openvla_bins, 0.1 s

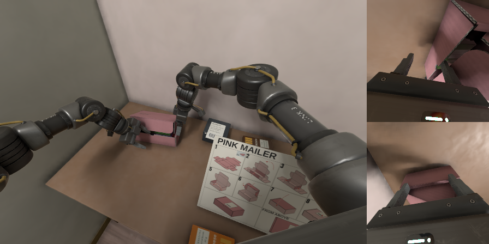R -15 16 776, -15 67 73, -18 71 -68, 99. L -185 84 736, 51 46 73, 16 -88 44, 70. Base. Camera 655, 0 -70 -72

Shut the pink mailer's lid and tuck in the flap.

130 116 119 129 127 132 232 128 128 128 128 128 128 163 128 128 128
